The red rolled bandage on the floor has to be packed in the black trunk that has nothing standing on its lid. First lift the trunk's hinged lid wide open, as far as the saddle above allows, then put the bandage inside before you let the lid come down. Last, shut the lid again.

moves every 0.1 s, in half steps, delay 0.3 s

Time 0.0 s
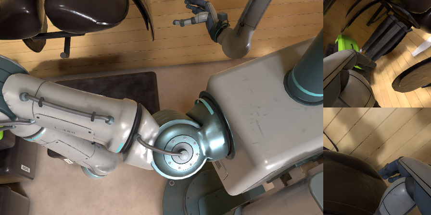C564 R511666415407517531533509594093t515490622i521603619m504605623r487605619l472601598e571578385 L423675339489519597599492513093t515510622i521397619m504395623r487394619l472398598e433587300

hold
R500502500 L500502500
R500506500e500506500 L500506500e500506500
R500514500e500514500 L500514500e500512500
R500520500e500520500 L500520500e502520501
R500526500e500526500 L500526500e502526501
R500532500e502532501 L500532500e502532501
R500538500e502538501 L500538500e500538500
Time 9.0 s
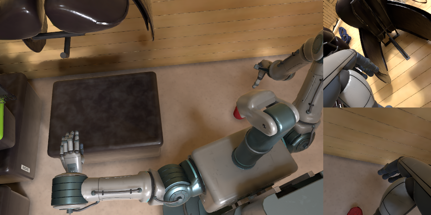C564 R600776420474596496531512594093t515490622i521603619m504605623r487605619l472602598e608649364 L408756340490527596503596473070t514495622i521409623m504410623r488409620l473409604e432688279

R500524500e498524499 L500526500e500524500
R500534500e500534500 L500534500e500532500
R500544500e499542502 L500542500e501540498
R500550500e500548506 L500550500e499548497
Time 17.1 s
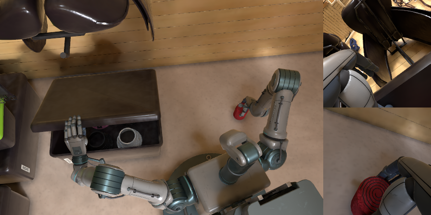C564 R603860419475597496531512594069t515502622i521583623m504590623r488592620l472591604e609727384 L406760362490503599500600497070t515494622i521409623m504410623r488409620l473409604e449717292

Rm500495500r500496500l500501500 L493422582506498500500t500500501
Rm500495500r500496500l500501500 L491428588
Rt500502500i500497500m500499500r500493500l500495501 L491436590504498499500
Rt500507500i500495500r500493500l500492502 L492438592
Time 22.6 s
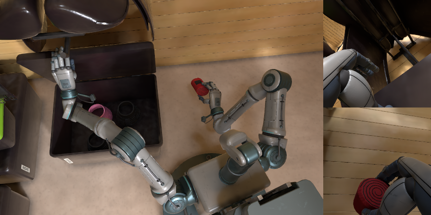C564 R539811423448547572530431566051t515513622i521578623m504579623r488575620l472576608e605740392 L401718414490495599499600505070t515495622i521409623m504410623r488409620l473409604e464716321

R400458477492498491500
R401460473489498490500
R404464472484498490500
R402464471480498489500e456512498
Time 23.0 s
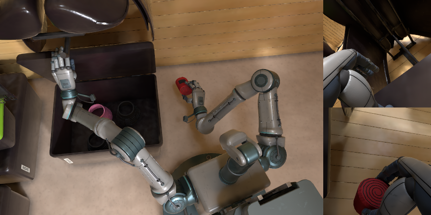C564 R517802420451551571527432568051t515513622i521578623m504579623r488575620l472576608e594739392 L401718414490495599499600505070t515495622i521409623m504410623r488409620l473409604e464716321

R403464469479498489500
R403468467474496485500
R408474467470496483500
R417478470470498483500
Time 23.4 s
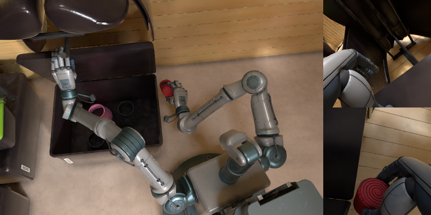C564 R495794413455562564521438575051t515513622i521578623m504579623r488575620l472576608e583740391 L401718414490495599499600505071t515495622i521409623m504410623r488409620l473409604e464716321

R431484474467498485500e451520488 Lt500501500
R440490478467496485500
R451498483467496485500
R458502486467496485500
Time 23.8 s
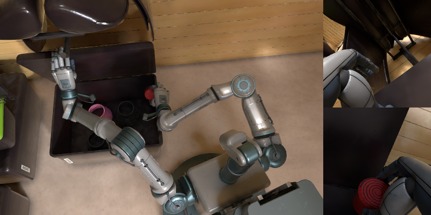C564 R478790406462578550513451586051t515513622i521578623m504579623r488575620l472576608e571742388 L401718414490495599499600505070t516495622i521409623m504410623r488409620l473409604e464716321

R466506488467498487500
R473508491467498487500
R479514495467496487500
R486516497468496487500
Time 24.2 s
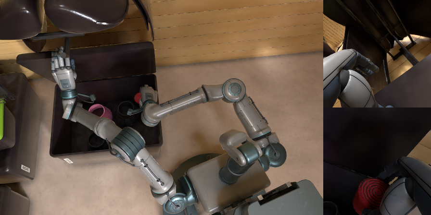C564 R465789400473593525506476597051t515513622i521578623m504579623r488575620l472576608e562746385 L401718414490495599499600505071t515496622i521409623m504410623r488409620l473409604e464716321

R490516499472498488500 Lt499499500
R495514503478498490500
R497510503485498495500
R499504502494500498500
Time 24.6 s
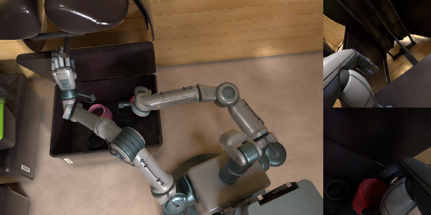C564 R460792398483599500503501600051t515513622i521578623m504579623r488575620l472576608e556749382 L401718414490495599499600505071t515496622i521409623m504410623r488409620l473409604e464716321

Rt499505499m500497500
hold
hold
R500522500t499511498i499488499m500490499r500494500l500494500
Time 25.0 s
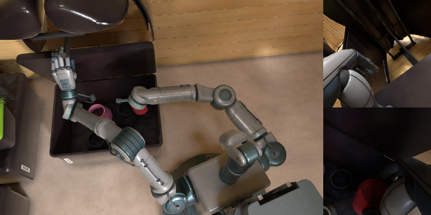C564 R460794397488599488502512599051t515513622i521578623m504579623r488575620l472576608e553751380 L401718414490495599499600505071t515495622i521409623m504410623r488409620l473409604e464716321

R500548500
R500570500e499540510
R500582500501500498500e499548508
R500592500e500552506
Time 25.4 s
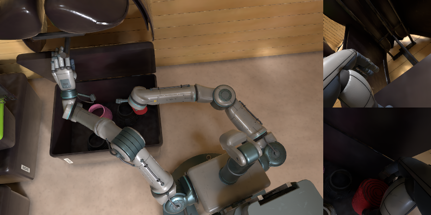C564 R460796397488599488502512599050t515513623i521578623m504579623r488574620l472575608e553752381 L401718414490495599499600505071t515495622i521409623m504410623r488409620l473409604e464716321

R500594500t500512498i500490499m500494499r500498499e501552504
R502596501e499554504
R502594501
R500594500 L500500500
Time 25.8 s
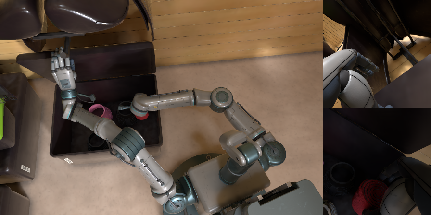C564 R460813397489599489502512599048t514512623i521575623m504576623r488570620l472570608e553761382 L401718414490495599499600505071t515495622i521409623m504410623r488409620l473409604e464716321

R500596500r499500500
R500590500
R500584500t501512498r500499500
R503568499 Lt500500501
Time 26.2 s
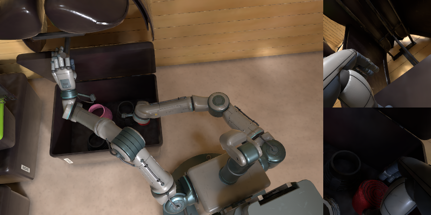C564 R460834398489599488502512599048t515513623i521575623m504576624r488569619l472570608e552773382 L401718414490495599499600505071t515495622i521409623m504410623r488409620l473409604e464716321

R502550501
R500536500 Lt500501500
R500528500
R500514500
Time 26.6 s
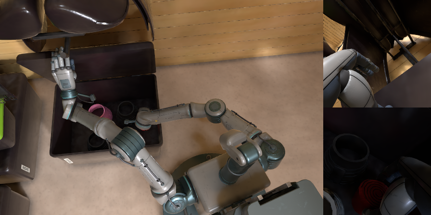C564 R460852397489599488503512599047t515513623i521575623m504576624r487569619l472570608e551782379 L400718414490495599499600505071t515495622i521409623m504410623r488409620l473409604e464716321

R500504500
hold
Lt501499500
R500500500
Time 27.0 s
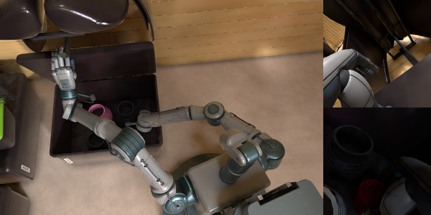C564 R460858398489599489503512599047t515513623i521575623m504576624r487569619l472570608e550786378 L401718414490495599499600505072t515496622i521409623m504410623r488409620l473409604e464716321

hold
hold
hold
R500500500
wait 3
Rt501511498
Rt500505499i500496499m500497499
R500502500t500499500i500501500m500501500r500501500 Lt501499500
Rt500497500i500502500m500503500r500503500l500503500
Rt500495500i500504500m500504500r500505500l500505500
Rt500490499i500513499m500513499r500518500l500515498
Rt500483499i500520498m500519500r500521500l499522494
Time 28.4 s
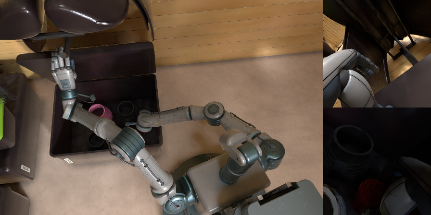C564 R460858397489599488503512599048t515513623i521576623m504576624r487569619l472570608e550786378 L401718414490495599499600505071t515496622i521409623m504410623r488409620l473409604e464716321

Rt500489499i500516498m500516499r500517500l500519494 Lt500499500
Rt500496500i500508499m500508500r500511500l500512496
Rr500507500l501503499
Rl501501500
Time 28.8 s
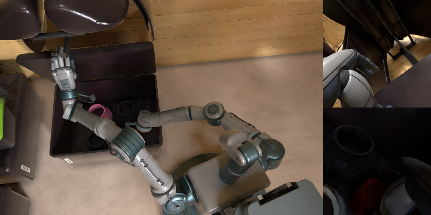C564 R460858397489599489503512599079t515498622i521593622m504593623r487589620l471589604e550786378 L401718414490495599499600505071t515495622i521409623m504410623r488409620l473409604e464716321

Rt500501500l500501500
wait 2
R500498500
R500484500
R500462500
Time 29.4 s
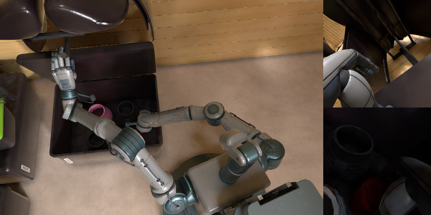C564 R460858397489599489503512599084t515498622i521597621m504597623r487597620l472596601e550786378 L401718414490495599499600505071t515495622i521409623m504410623r488409620l473409604e464716321

R500438500
R500422500
R500406500
R500396500
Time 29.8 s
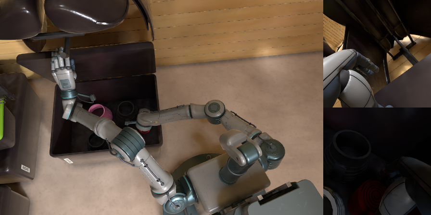C564 R460853397489599489503512599084t515498622i521597621m504597623r487598620l472596601e551783379 L401718414490495599499600505071t515495622i521409623m504410623r488409620l473409604e464716321

R498392499e504446508
R498390499
R500390500
R500388500
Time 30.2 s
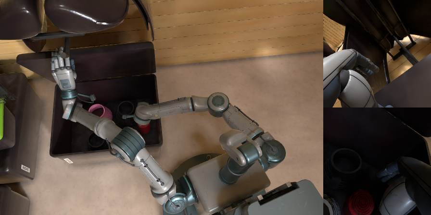C564 R460831397489599489502511599084t515498622i521597621m504597623r487598620l472596601e552772382 L401718414490495599499600505071t515495622i521409623m504410623r488409620l473409604e464716321

R506394502507500504500
R515402505516502508500
R525426508524502510500
R528460510529502514500e540476520
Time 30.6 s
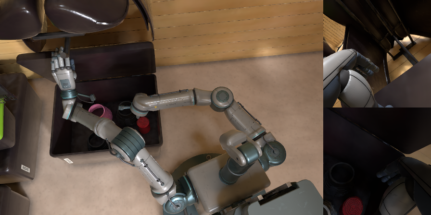C564 R460808398488599489502511599084t515498622i521597621m504597623r487598620l472596601e553759382 L401718414490495599499600505071t515495622i521409623m504410623r488409620l473409604e464716321

R532482511533502515500e542484520 Lt499500500
R533490509535502516500e538486517
R533494509535502516500
R535494510533504515500
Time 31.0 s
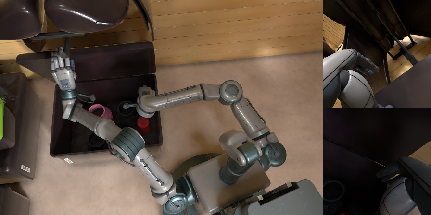C564 R465794400479597509504492600084t515498622i521597621m504597623r487598620l472596601e560749385 L401718414490495599499600505071t515495622i521409623m504410623r488409620l473409604e464716321

R542498514533504515500
R551502517535502516500
R565510520535502516500 L500506487
R580516525533502515500e549486510 L503514465498500499500
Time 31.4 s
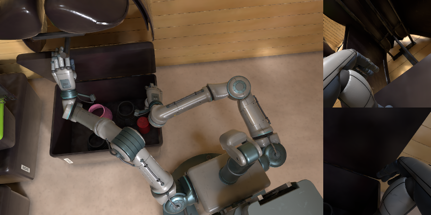C564 R472792403468588534508467594084t515498622i521597621m504597623r487598620l472596601e568745388 L401718414490495599499600505071t515495622i521409623m504410623r488409620l473409604e464716321

R592522529530504517500e554486510 L505526441
R597526531526504515500e554488508 L508538420498502499500t501500500
R599528531525502513500 L506550409496502499500
R597530531523502512500 L508552408
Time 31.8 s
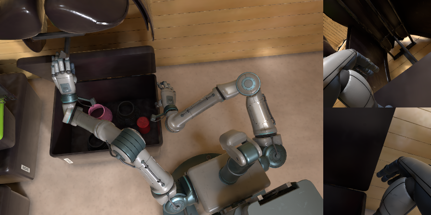C564 R485793408459574553514448584084t515498622i521597621m504597623r487598620l472596601e578741390 L401720410489495599499600505071t515495622i521409623m504410623r488409620l473409604e465715319

R582526526520502511500 L507558410498500499500t500501500
R561520521514502509500 L509564412496500501500
R538512513509502505500 L510570415
L508574420498502499500t500499500
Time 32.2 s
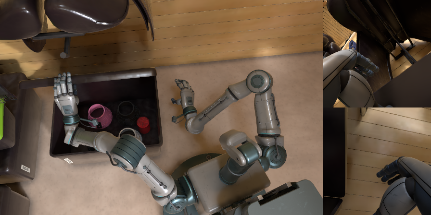C564 R509799416452556567523434572084t515498622i521597621m504597623r487598620l472596601e589738391 L402731389489498599500600502071t515496622i521409623m504410623r488409620l473409604e466711313

L506578426498502499500t501498500
L507582429497502501500t501497500
R500500500 L507588435496502501500
L507592441492502499500t500496500
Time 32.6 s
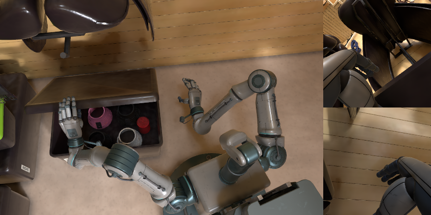C564 R515801419450551570525431568084t515498622i521597621m504597623r487598620l472596601e591737391 L404747371489500599500600500073t515498622i521409623m504410623r488409620l473409604e461711306

L507594449488502498500
L505596455484502499500t500495500
L503598465480502497500
L503598472480502497500t500494499
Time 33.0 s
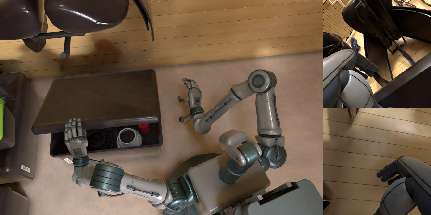C564 R515801419450551570525431568084t515498622i521597621m504597623r487598620l472596601e591737391 L405764360489504599500600496073t515498622i521409623m504410623r488409620l473409604e449718293

L503590478482500498500
L503578484484500499500t501494499
L502564488485500499500
L502552488490500499500
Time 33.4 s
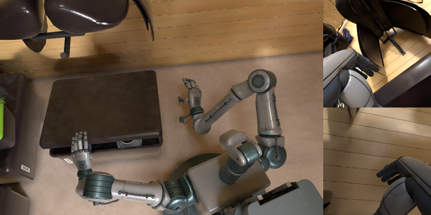C564 R515801419450551570525431568084t515498622i521597621m504597623r487598620l472596601e591737391 L406789351490518598502598482072t515496622i521409623m504410623r488409620l473409604e440728288

L503538486492500499500
L502528482488500498500t500498500
L501520484484500499500t500499500
L501520490482500498500
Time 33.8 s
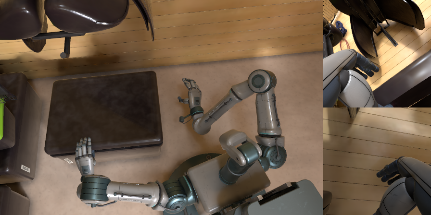C564 R515801419450551570525431568084t515498622i521597621m504597623r487598620l472596601e591737391 L407803349490527596503596473069t515494622i521409623m504410623r488409620l473409604e436735288

L501524496480500497500t499502500
L501528498482500498500t499503500
L500530500487500500500
L498528499494500500500e494514513
